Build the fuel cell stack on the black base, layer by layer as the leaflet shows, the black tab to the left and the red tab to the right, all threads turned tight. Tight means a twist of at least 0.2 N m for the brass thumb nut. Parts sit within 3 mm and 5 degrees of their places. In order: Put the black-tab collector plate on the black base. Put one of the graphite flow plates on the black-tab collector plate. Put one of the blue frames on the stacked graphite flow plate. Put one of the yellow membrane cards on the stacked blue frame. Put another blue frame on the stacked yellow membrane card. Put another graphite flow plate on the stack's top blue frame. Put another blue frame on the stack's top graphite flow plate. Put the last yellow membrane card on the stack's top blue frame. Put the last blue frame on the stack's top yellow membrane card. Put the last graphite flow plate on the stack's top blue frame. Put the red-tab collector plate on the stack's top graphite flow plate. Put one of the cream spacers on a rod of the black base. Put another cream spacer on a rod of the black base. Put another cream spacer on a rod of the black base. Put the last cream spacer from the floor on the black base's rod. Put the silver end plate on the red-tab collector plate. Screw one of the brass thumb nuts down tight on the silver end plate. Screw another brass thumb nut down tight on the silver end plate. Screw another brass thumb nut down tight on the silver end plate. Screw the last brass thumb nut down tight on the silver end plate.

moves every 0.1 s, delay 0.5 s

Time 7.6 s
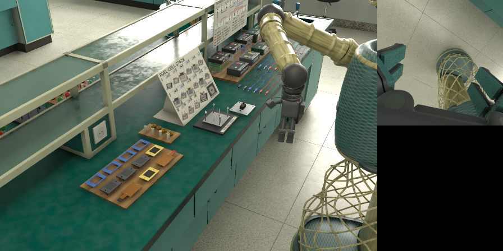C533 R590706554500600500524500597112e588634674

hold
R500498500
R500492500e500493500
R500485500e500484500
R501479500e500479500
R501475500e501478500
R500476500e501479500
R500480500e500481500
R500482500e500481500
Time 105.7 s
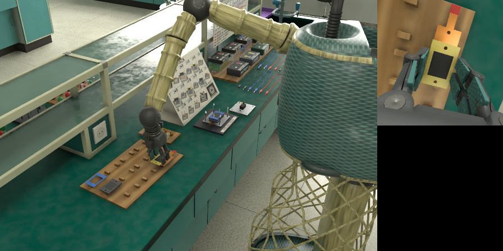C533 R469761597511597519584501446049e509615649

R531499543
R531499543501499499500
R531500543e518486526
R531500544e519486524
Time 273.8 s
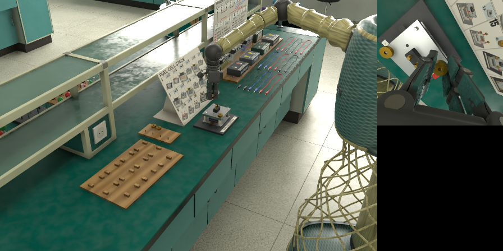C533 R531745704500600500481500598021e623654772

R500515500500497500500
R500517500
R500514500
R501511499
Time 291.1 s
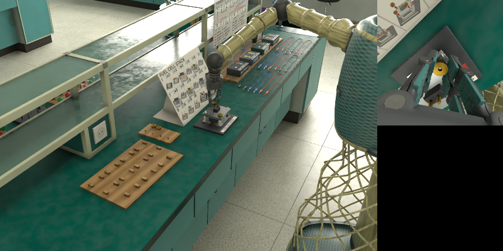C533 R532756705500600500600500499021e623654771

R500499499500550500500
R500499499500549500500
R500499499500549500500e501502501
R500499499500549500500
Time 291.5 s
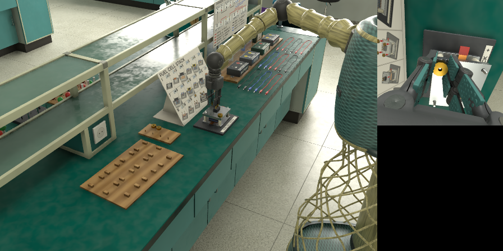C533 R532756705500600500572500431021e623654771

R500499499500549500500
R500499499500550500500
R500499499500550500500e500502500
R500499499500549500500
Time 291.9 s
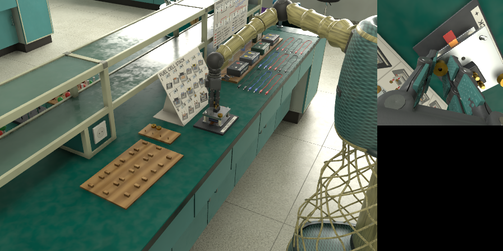C533 R532756705500600500504500400021e623654772

R500499499500549500500
R500499499500549500500e500502500
R500499499500550500500
R500499500500550500500
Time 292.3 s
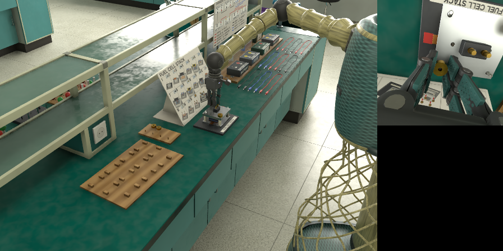C533 R532756705500600500434500425021e623655772

R500499500500546500500
R500499499500528500500
R500499499500509500500
hold
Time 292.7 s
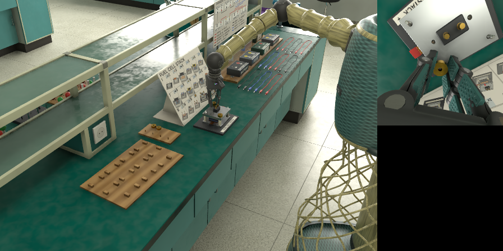C533 R532756705500600500400500491021e623655772

hold
hold
R500499500500500500510
R500499500500500500508
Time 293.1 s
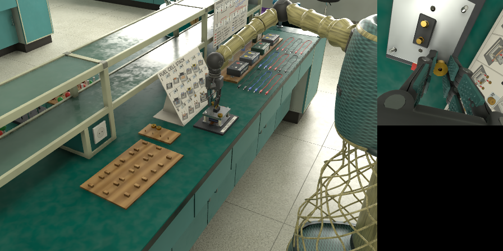C533 R532756705500600500410500543021e623655772

hold
hold
R501500499500497500500
R501500499500479500500e500503500
R500499499500460500500
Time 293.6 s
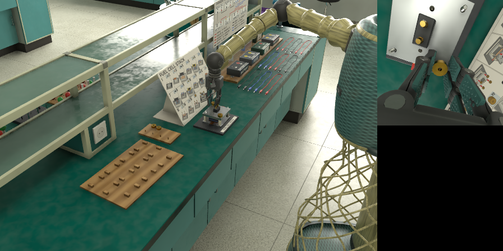C533 R532756706500600500410500543032e623655772

R500500499500452500500
R500499499500451500500e500500500
R500499500500451500500
R500500500500451500500
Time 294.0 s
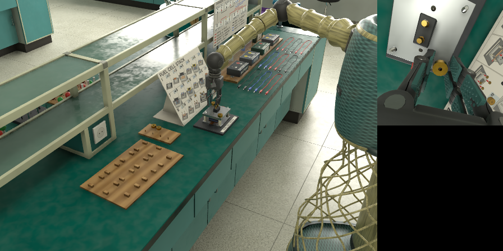C533 R532756705500600500407500537029e623655772

R500500499500450500500
R500499499500450500500e500500500
R500499499500451500500
R501499500500451500500
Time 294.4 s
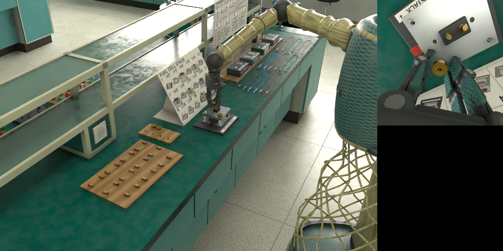C533 R532756705500600500406500466029e623655772

R500499499500451501500e500501500
R500500499500451501500
R500500500500451500500
R500499500500451500500
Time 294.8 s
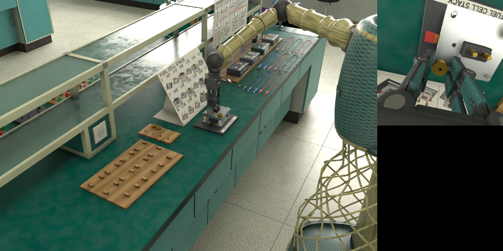C533 R532756705500600500456500410029e623655772

R500499499500451500500e500500500
R501500499500450500500
R501500499500450500500
R500499499500451500500e500501500
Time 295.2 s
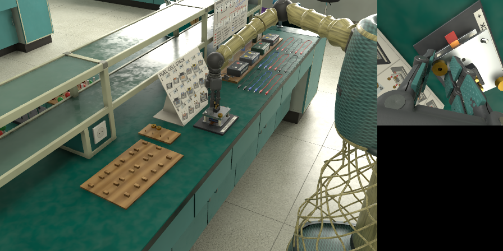C533 R532756705500600500529500404029e623655772

R500500499501451500500
R500500500501451500500
R500499500500451500500
R501499499500451500500e500502500
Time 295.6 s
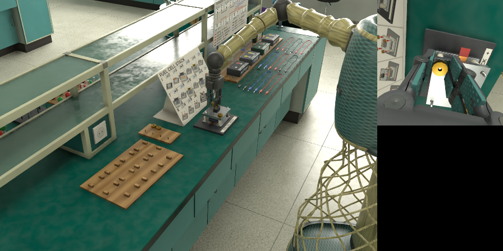C533 R532756705500600499587500451029e623654772

R500499499500451500500
R500500500500451500500
R500500500500450500500
R500499499500450500500e500500500
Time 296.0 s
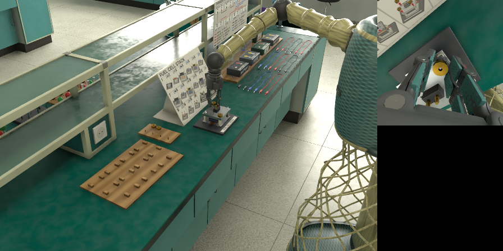C533 R532756705500600500597500525029e623654771

R500499499500451500500
R500500500500451500500
R500500500500460500500
R500499499501480500500
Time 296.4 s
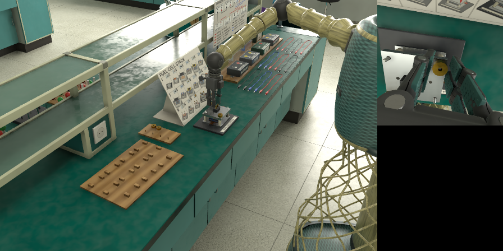C533 R532756706500600500553500585029e623654771

hold
hold
R501500500500500500488
hold
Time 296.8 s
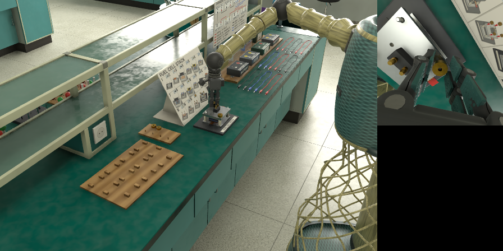C533 R532756706500600499482501598029e623653771

hold
R500499499500501500500
R500499499500510500500e501504501
R500499499500529500495
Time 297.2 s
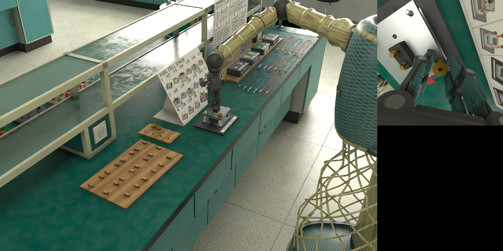C533 R532756705500600500472500596029e622653771

R500499499500544500500
R500499499500549500500
R500499499500549500500e500502500
R500499499500549500500
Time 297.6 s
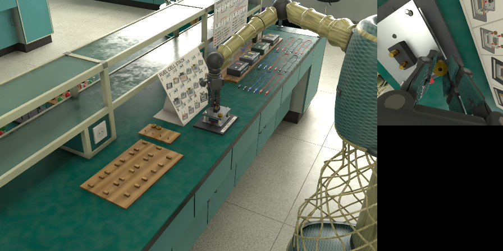C533 R532756705500600500474500597021e622653771

R500499500500550500500
R500499500500550500500e500502500
R500499499500549500500
R500499499500549500500
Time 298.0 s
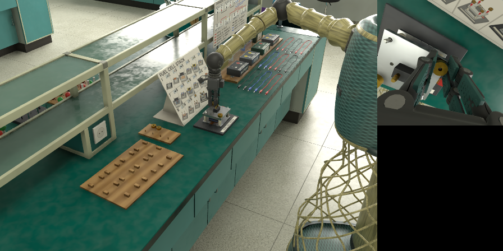C533 R532756705500600500538500592021e623653771

R500499499500549500500
R500499499500550500500e500502500
R500499500500550500500
R500499500500549500500
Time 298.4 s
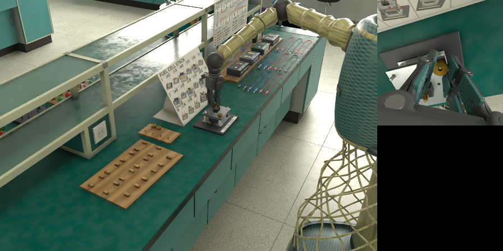C533 R532756705500600500592500540021e623654772

R500499500500549500500e500502500
R500499499500549500500
R500499499500550500500
R500499499500550500500e500501500
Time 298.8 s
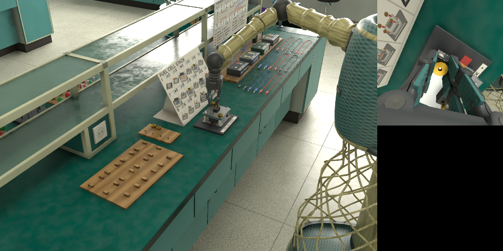C533 R532756705500600500594500466021e623654772

R500499499500549500500
R500499499500549500500
R500499499500549500500e500502500
R500499499500549500500
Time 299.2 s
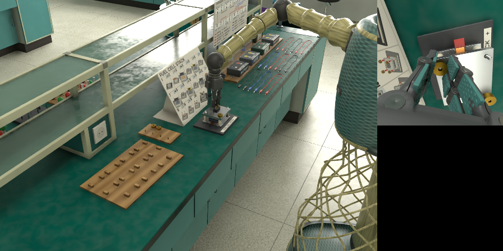C533 R532756705500600500545500411021e623655772

R500499499500549500500
R500499499500550500500
R500499499500550500500e500503500
R500498499500549500500
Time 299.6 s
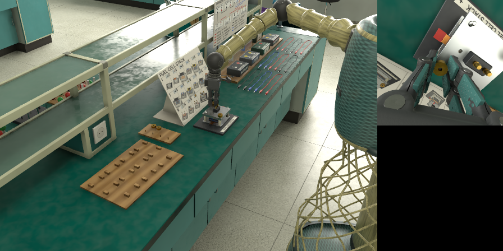C533 R532756705500600500470500404021e623654772

R500498499500549500500
R500498499500549500500
R500498499500548500500e501504501
R500498499500532500500
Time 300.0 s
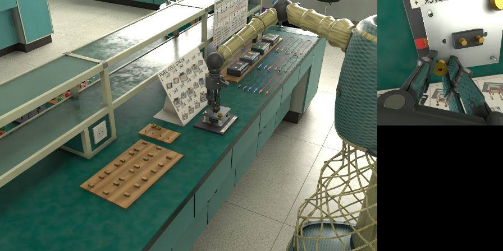C533 R532756705500600500413500451021e623655772

R500498499500512500500
hold
hold
R500498499500500500510
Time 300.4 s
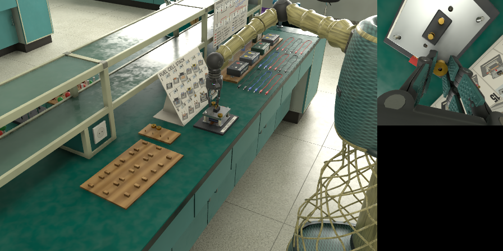C533 R532756705500600500403500524021e623655772

R500498499500500500508
hold
R501500500
R501500500500499500500
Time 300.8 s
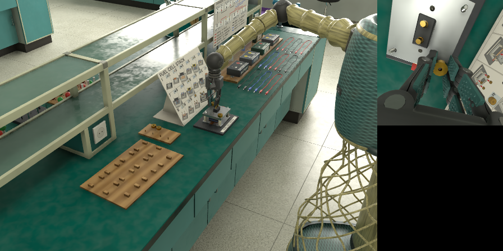C533 R532756705500600500410500543021e623656772

R500500500500483500500
R500500499500462500500
R500500499500451500500
R500499499500449500500
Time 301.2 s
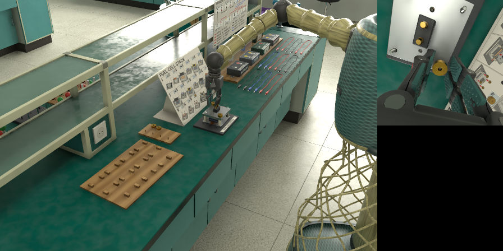C533 R532756705500600500410500543029e623656772

R501499500500449500500e502501501
R501500500500449500500
R500500499500449500500
R499498499500449500500
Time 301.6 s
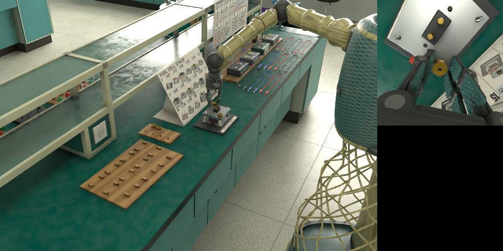C533 R532756705500600500400500506029e623656772

R501500499500449500500e500500500
R501500499500450500500
R500500500500449500500
R500499499500449500500e500501500
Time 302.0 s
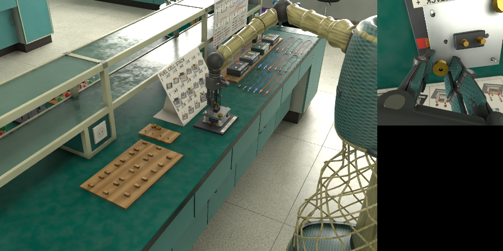C533 R532756706500600500425500434029e623656772

R500500499500449500500
R500500499500449500500
R500499499500449500500
R501499500500450500500e500501500
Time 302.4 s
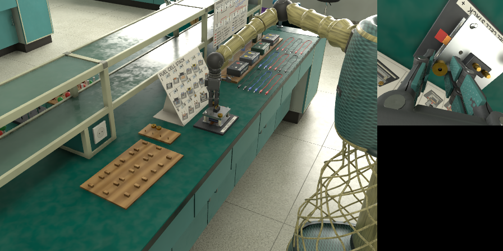C533 R532756705500600500494500400029e623655772

R500499500500450500500
R500500500500449500500
R500500499500449500500e500501500
R501500499500449500500
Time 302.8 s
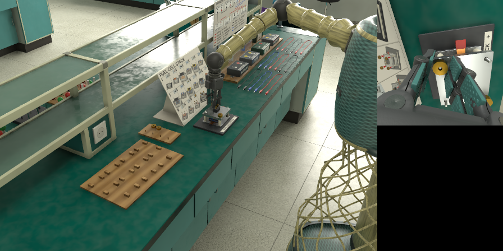C533 R532756705500600500567500425029e623654771

R501500499500449500500
R500499500500449500500
R500499500500449500500e500501500
R500499499500451500500
